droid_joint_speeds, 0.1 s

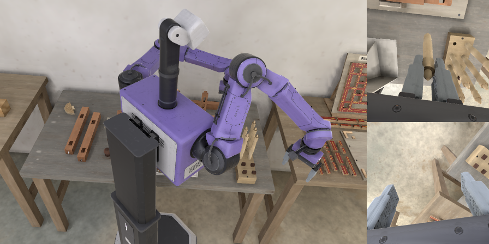R joints 160 -14 -40 126 47 -60 -40, 353 -414 390, 0 0 -100, 0 100 0, 94. L joints 93 29 84 92 61 101 72, 521 75 305, 1 -2 -100, 65 -76 2, 17. Torso joints 832. Base. Camera -478 -581 1276, 52 49 -69, 73 -68 7

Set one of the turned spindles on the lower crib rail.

[0.01, -0.01, 0.01, 0.01, 0.00, 0.00, 0.01, 0.00, 0.29, 0.86, -0.17, 0.72, 0.10, 0.01, -1.16, 1.00, 0.000, 0.000, 0.000, 0.00]
